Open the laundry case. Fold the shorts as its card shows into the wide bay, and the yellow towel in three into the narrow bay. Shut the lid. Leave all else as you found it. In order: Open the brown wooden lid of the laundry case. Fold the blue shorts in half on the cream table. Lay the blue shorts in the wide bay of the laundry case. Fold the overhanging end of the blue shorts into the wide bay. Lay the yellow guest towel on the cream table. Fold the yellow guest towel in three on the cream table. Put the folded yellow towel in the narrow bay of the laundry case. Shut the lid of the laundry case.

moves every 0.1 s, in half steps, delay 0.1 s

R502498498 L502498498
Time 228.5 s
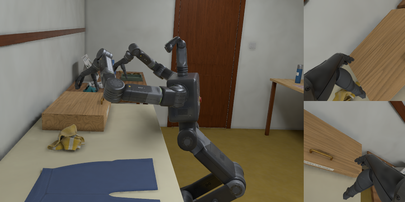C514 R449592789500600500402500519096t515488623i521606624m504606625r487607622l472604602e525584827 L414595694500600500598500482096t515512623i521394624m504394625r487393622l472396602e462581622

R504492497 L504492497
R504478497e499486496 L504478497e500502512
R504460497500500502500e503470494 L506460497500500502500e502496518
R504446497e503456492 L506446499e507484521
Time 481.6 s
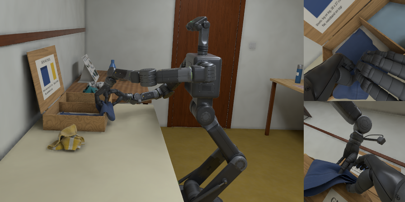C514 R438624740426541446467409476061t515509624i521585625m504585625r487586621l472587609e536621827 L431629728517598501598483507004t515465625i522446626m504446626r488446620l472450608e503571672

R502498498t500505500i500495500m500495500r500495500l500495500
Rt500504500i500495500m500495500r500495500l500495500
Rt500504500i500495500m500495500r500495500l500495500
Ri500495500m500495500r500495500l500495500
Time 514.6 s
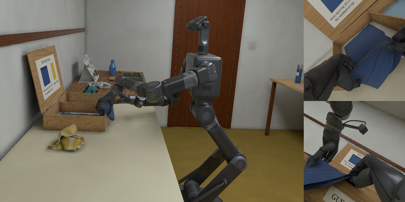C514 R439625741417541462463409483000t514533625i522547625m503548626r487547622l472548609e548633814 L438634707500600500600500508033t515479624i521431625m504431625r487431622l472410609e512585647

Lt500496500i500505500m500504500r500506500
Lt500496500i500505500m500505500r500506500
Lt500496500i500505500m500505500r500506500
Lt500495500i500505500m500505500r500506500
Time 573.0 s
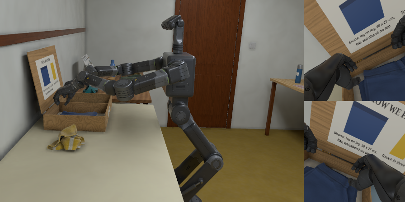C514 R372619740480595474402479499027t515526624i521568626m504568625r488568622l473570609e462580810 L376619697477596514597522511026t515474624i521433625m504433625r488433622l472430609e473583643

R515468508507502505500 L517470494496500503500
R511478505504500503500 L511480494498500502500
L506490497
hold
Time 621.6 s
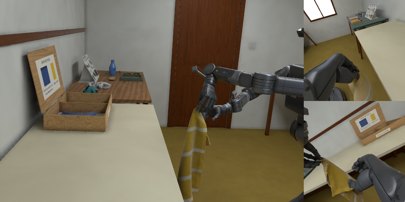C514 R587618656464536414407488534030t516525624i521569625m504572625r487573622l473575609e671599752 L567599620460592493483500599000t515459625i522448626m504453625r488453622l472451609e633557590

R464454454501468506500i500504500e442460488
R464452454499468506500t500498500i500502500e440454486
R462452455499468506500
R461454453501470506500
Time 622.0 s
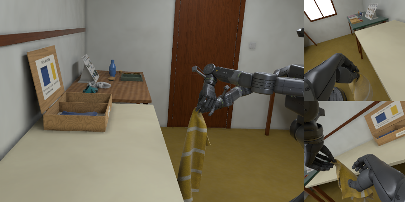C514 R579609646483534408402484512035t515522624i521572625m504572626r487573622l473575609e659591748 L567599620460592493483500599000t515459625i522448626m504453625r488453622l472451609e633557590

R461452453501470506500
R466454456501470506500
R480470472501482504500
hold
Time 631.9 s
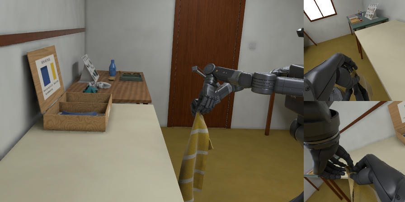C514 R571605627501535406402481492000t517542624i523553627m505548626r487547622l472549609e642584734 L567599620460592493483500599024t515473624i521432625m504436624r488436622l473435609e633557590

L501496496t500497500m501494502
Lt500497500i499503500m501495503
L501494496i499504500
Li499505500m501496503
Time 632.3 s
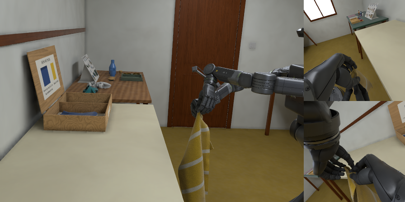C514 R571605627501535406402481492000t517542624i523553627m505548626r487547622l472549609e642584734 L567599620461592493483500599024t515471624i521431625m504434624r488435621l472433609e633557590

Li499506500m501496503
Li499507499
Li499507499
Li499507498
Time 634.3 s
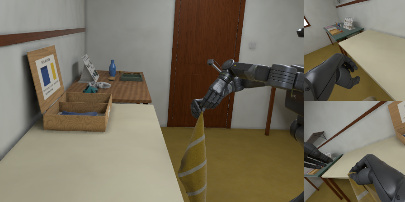C514 R571605627501535406402481492000t517542624i523553626m505548626r487547622l472549609e642584735 L571586600453588511530504595020t515471624i521436625m504435626r488435621l472433609e639543548

L510500454497530506500
L509498462499524504500
hold
hold
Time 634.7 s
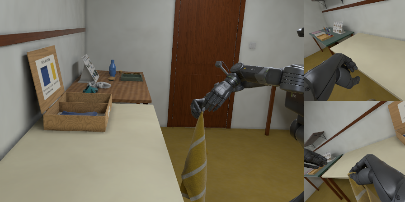C514 R571605627501535406402481492000t517542624i523553626m505548626r487547622l472549609e642584735 L572586591452586518547508588020t515471624i521436625m504435626r488435621l472433609e645544536

hold
hold
hold
hold
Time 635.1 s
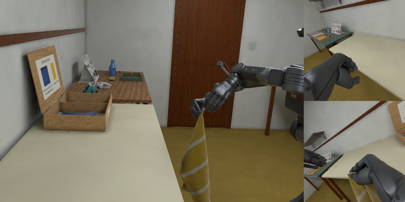C514 R571605627501535406402481492000t517542624i523553626m505548626r487547622l472549609e642584735 L572586592453586518547508588020t515471624i521436625m504435626r488435621l472433609e645544536

hold
R504484501502502500500 L511520480505510505500t500502500i500498500m500498499r500498500l500498500
R504472501504504499500 L521542463511520509500t500507500i500492500m500493499r500492500l500492500
R504464499506504497500 L528556450513526510500t500513500i500487500m500487500r500488500l500487500
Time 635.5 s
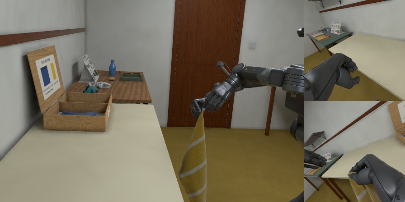C514 R571603628500535406402481493000t517542624i523553626m505548626r487547622l472549609e642581735 L573589590452585522551507586022t515472624i521435625m504434625r488434621l472432609e648547529

R506464497506504497500 L528554450515526510500t500516500i500483500m500484500r500484500l500485500e562540419
R504464501506504497500 L528556452515526508500t500518500i500482500m500482500r500483500l501485500e570538420
R503468504506502499500 L526552456513526510500r500487500e572540432
R503468504506502499500 L526556456513524510500e574544437
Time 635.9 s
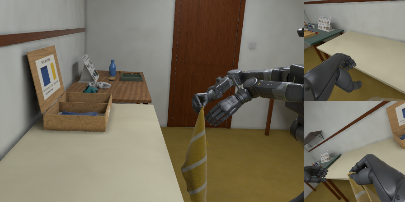C514 R572597627498539408402483495000t517542624i523553626m505548626r487547622l472549609e640571737 L578601580452578540566502575061t515491625i521414625m504415625r488414622l472413610e662556513

R502462502506504499500 L525552458515524510500l500497499e575538445
R504472503506504497500 L526562466515522510500e567542457
R503462504506504497500 L523558479518520514500e556540468
R501466504506504497500 L523564493520518513500
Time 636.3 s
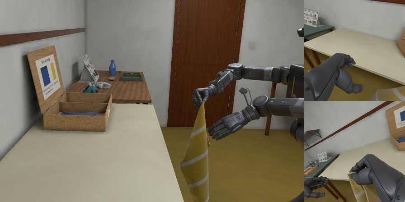C514 R572590628496543410401484497000t517542624i523553626m505548626r487547622l472549609e640561737 L583613573454569555577501564070t515495624i521411625m504411625r488410622l473409609e676564504

R501466504506502497500 L520566501522514515500
R503466504506502497500e499436492 L521568505522514515500
R503466504506504497500e503436492 L521566505522514515500e536574499
R503468504506504497500e503448492 L519560506520512513500
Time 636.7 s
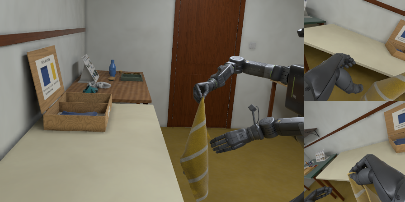C514 R572584629495547412401486499000t517542624i523553626m505548626r487547622l472549609e640549736 L587626574455555570584500555070t515496624i521411625m504411625r488410622l472408608e684577502

R502476502506502497500e503458492 L517552506518510512500
R502478502504502499500e503464492 L513542506513508510500
R503486504e504478497 L510528503509504505500
R503494504502500500500e502492500
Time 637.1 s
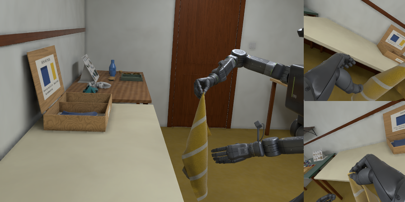C514 R572579629493550413401487500000t517542624i523553626m505548626r487547622l472549609e641542734 L590637575456543579587500549070t515496624i521411625m504411625r488410622l472408608e689589504

Re500496498 L502496502500500502500
hold
hold
hold
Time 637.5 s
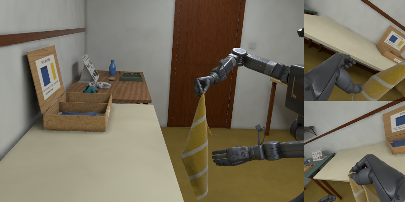C514 R572579629494550414401488500000t517542624i523553626m505548626r487547622l472549609e641542734 L590637575456542579587500549070t515496624i521411625m504411625r488410622l472408608e690590504

hold
hold
hold
hold
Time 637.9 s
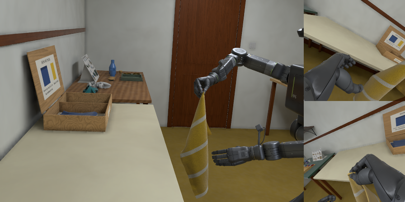C514 R572579629494550414401488500000t517542624i523553626m505548626r487547622l472549609e641542734 L590637575456542579587500549070t515496624i521411625m504411625r488410622l472408608e690590504

hold
R504496503 L501498504
L501498506
hold
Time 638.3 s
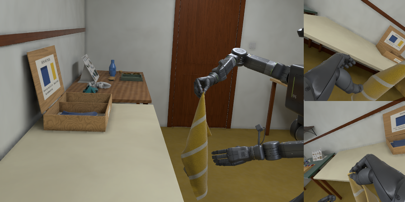C514 R572579629494550414401488500000t517542624i523553626m505548626r487547622l472549609e641542735 L590637575456542579587500549070t515496624i521411625m504411625r488410622l472408608e690590504

hold
R502498502
hold
hold
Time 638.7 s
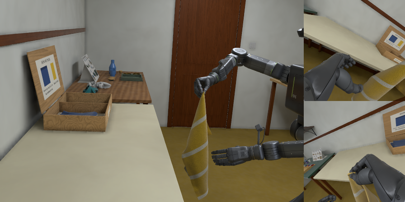C514 R572579629494550414401488500000t517542624i523553626m505548626r487547622l472549609e641542735 L590637576456542579587500549070t515496624i521411625m504411625r488410622l472408608e689590504

hold
hold
hold
hold
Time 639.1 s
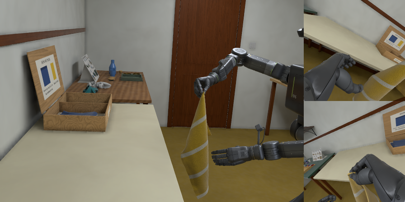C514 R572579629494550414401488500000t517542624i523553626m505548626r487547622l472549609e641542735 L590637576456542579587500549070t515496624i521411625m504411625r488410622l472408608e689590504

hold
hold
hold
hold
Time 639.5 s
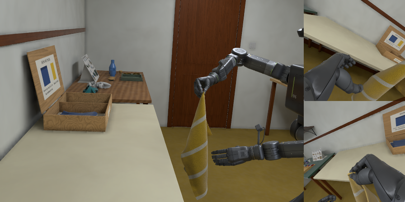C514 R572579629494550414401488500000t517542624i523553626m505548626r487547622l472549609e641542735 L590637576456542579587500549070t515496624i521411625m504411625r488410622l472408608e689590504

hold
hold
hold
hold
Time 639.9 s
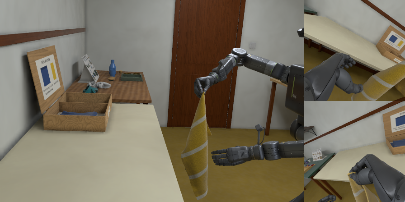C514 R572579629494550414401488500000t517542624i523553626m505548626r487547622l472549609e641542735 L590637576456542579587500549070t515496624i521411625m504411625r488410622l472408608e689590504

hold
hold
hold
hold
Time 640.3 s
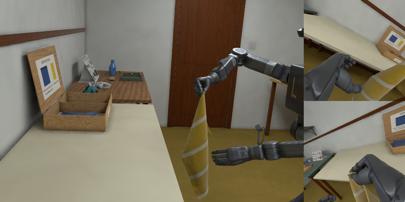C514 R572579629494550414401488500000t517542624i523553626m505548626r487547622l472549609e641542735 L590637576456542579587500549070t515496624i521411625m504411625r488410622l472408608e689590504

hold
hold
hold
hold
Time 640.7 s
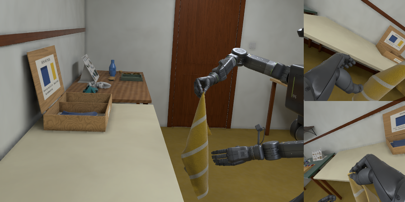C514 R572579629494550414401488500000t517542624i523553626m505548626r487547622l472549609e641542735 L590637576456542579587500549070t515496624i521411625m504411625r488410622l472408608e689590504

hold
hold
hold
hold
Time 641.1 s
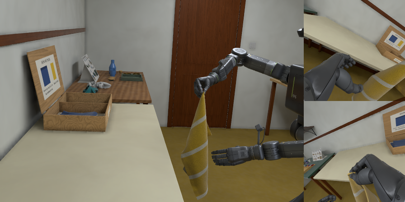C514 R572579629494550414401488500000t517542624i523553626m505548626r487547622l472549609e641542735 L590637576456542579587500549070t515496624i521411625m504411625r488410622l472408608e689590504

hold
hold
hold
hold
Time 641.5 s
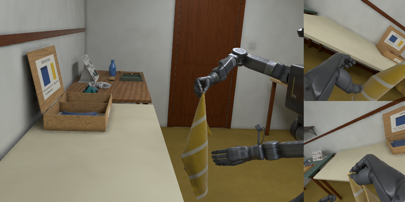C514 R572579629494550414401488500000t517542624i523553626m505548626r487547622l472549609e641542735 L590637576456542579587500549070t515496624i521411625m504411625r488410622l472408608e689590504

hold
hold
hold
hold
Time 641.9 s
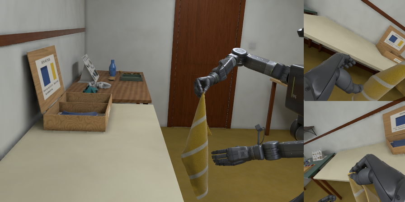C514 R572579629494550414401488500000t517542624i523553626m505548626r487547622l472549609e641542735 L590637576456542579587500549070t515496624i521411625m504411625r488410622l472408608e689590504

hold
hold
hold
hold
